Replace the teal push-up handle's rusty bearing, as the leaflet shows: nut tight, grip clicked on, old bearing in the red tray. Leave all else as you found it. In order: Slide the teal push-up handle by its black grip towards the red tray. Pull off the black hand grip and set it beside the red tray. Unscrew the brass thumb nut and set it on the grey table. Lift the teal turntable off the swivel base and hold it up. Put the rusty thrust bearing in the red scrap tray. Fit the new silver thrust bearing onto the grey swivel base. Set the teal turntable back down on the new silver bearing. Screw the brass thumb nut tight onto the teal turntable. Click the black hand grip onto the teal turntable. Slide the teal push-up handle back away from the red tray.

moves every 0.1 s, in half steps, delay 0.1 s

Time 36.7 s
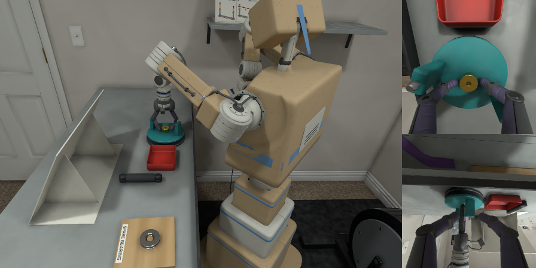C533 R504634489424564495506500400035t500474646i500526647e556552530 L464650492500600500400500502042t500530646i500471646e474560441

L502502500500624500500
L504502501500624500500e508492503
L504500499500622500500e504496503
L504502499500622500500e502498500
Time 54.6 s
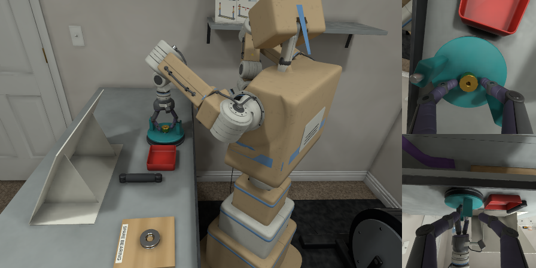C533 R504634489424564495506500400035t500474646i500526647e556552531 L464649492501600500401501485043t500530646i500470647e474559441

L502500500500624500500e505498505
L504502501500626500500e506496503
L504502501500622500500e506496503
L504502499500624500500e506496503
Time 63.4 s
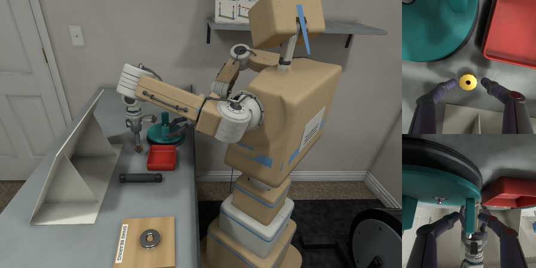C533 R468646477415551486516500401031t500476646i500524647e548580532 L437658466500600500529500404045t500531646i500469646e456570418

Rt500505500i500495500 L504454499t500511500i500489500e512462504
R500504500t500505500i500495500 L502448498e512460500
Rt500505500i500495500 L504448501e514462502
Rt500505500i500495500 L504454499e514466504
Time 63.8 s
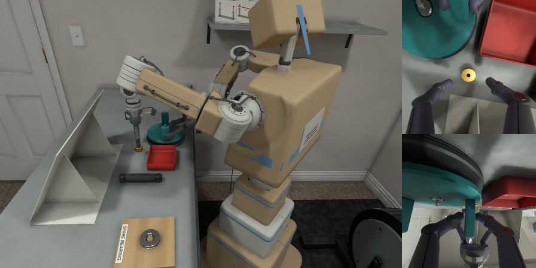C533 R467647476415550486516500401019t500483646i500518647e547581531 L437649466500600501529501404065t500541646i500460646e457564418

Rt500505500i500498500 L504468499
Rt500505498i500491497 L502480498
Rt500518491i500472485 L502492498
Rt500529482i500457471
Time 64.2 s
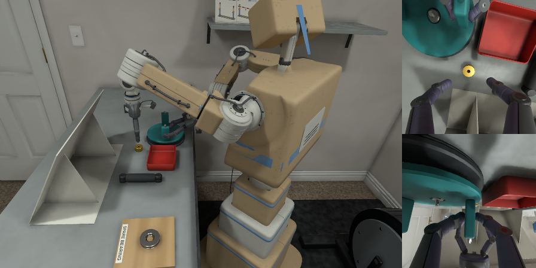C533 R467647476415550486516500401012t500486646i500515646e547581531 L437642466500600500529500404066t500542646i500459646e459560417

Rt500532479i500454466
hold
Rt500531481
Ri500454467
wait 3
R504500501
hold
hold
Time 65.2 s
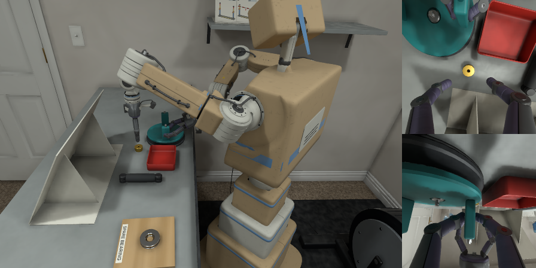C533 R467647476415550486516500401011t500487645i500515646e547581531 L437642466500600500529500404066t500542646i500459646e459560417

hold
R504494501
R504488501
R502478498e502474500
R502468498e504466501
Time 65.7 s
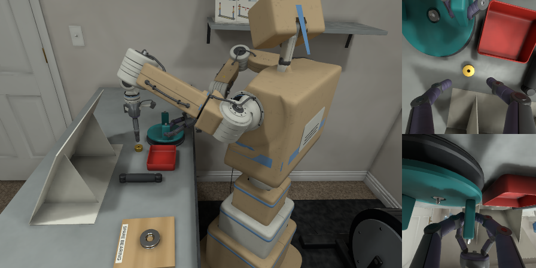C533 R467646477415551486516500401011t500487645i500514646e547581531 L437642466500600500529500404066t500542646i500459646e459560417

R504456499
R506450503502502502500t500533479i500457469
R509454520502504502500
R512460538500506500500 L506502503
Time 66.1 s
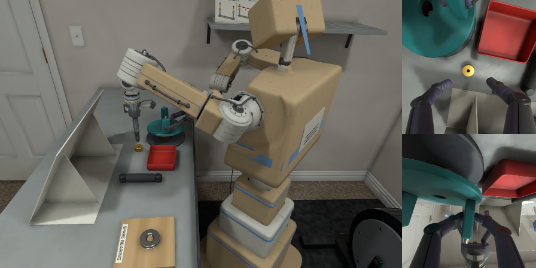C533 R467637477415550486516500401011t500486645i500513645e548575532 L437642466500600500529500404067t500542646i500459646e459560417

R517464559500510500500 L513502510500510500500
R522470575502514500500e532462538 L521502518500524500500
R525474583502516500500e536464540 L539502533500546500500
R526474587502516500500e542466543 L555502547500564500500
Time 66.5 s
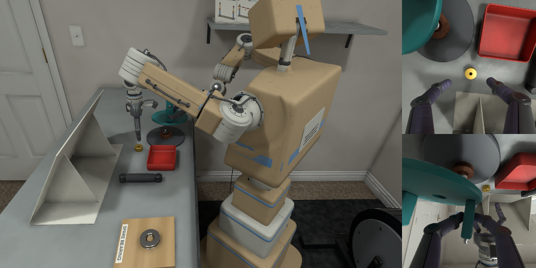C533 R471630490414550493508500400011t500486645i500513645e553569539 L440643468500600500518500402067t500542646i500459646e459560419

R526474589502516500500e546468544 L569502564500584500500
R526476587502516500500e546470540 L575502573500596500500
R525478581502516500500e545474536 L577502573502596500500
R523482571502514500500e540478529 L573502564502588500500
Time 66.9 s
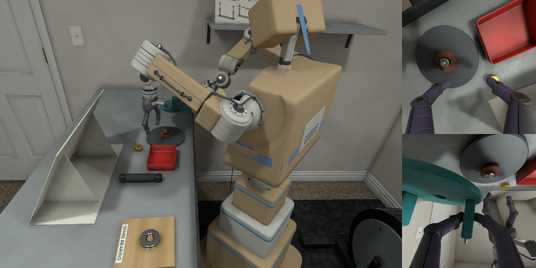C533 R476625508414550503497500400011t500486645i500513645e562564548 L454643482500600500458500409067t500542646i500459646e466557429

R516486549502510500500e531480519 L557502550500568500500
R509490530502506500500e520484511 L539502535500550500500
R506496515e513488506 L521502518502528500500
hold
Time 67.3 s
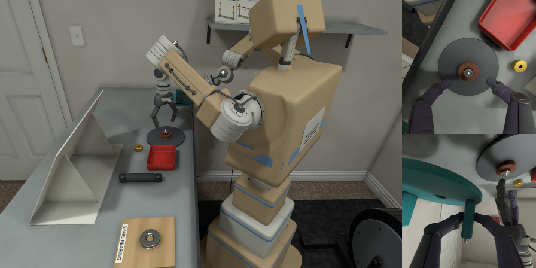C533 R479622519414550508490500400011t500486645i500513645e569562553 L464643492500600500422500437067t500542646i500459646e475556440

hold
L501502496
R500500498
hold
L501502496
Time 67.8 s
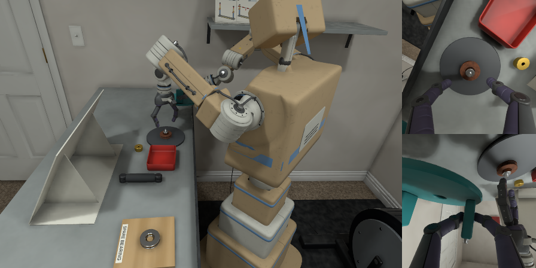C533 R479622519414550508490500400011t500486645i500513645e569562553 L464643492500600500422500438067t500542646i500459646e475556439

L501502494
hold
hold
hold
L501512496
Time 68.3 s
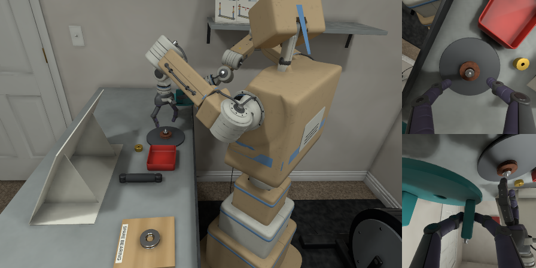C533 R478622519414550508490500400011t500486645i500513645e569562553 L464643492500600500422500438067t500542646i500459646e474556439

L501524494
L499538494
L499548494498498500500
L501550494
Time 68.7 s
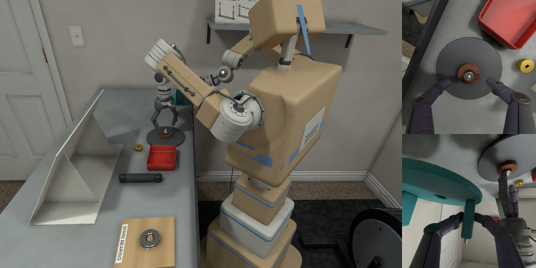C533 R478622519414550508490500400011t500486645i500513645e569562553 L464648491500600500422500438067t500542646i500459646e473558439

L503548494500500500500t500494500i500506500
L501538496t500488500i500512500
Rt500533478i500457470 L501524496t500499500i500502500
L503512496t500496499i500508499
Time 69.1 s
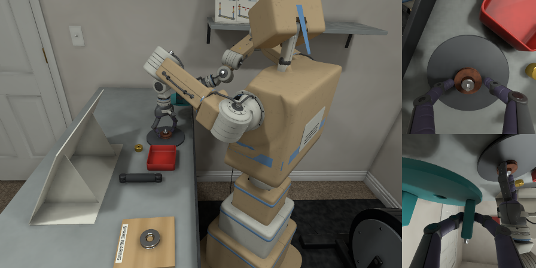C533 R478622519414550508490500400011t500486645i500513645e569562553 L464657491501600500422500437053t500534646i500465646e472564441

Lt500492498i500515497
L500502498t500484497i500523495
hold
Lt500485497i500524494
hold
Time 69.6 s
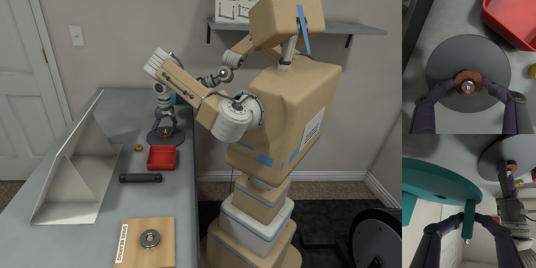C533 R479622519414550508490500400011t500486645i500513645e569562553 L464658491500600500422500437048t500532645i500467646e472565441

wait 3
L501496496
L501490496
L500478498
L501466496
L501454492
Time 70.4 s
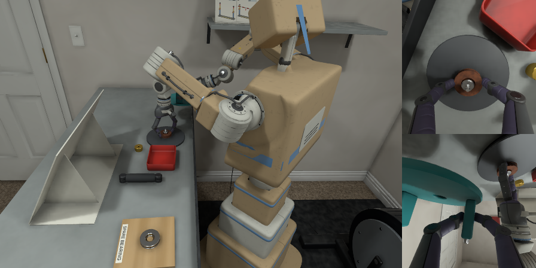C533 R478622519414550508490500400011t500486645i500513645e569562553 L464656491500600500422500437048t500531646i500466646e472564441

L503450484
L503450466
L505460444e486454451
L507476418e473458429
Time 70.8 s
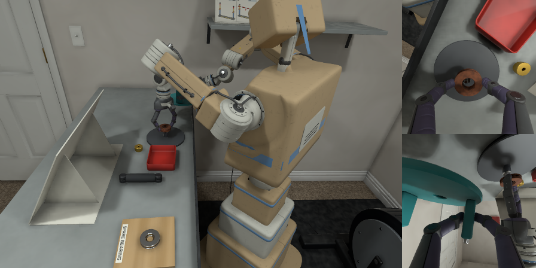C533 R478622519414550508490500400011t500486645i500513645e569562553 L464646488500600500422500437048t500532646i500467646e471557436

L506492402e465470417
L505502391e464480409
L508506390e470486410
L508510398e477492417
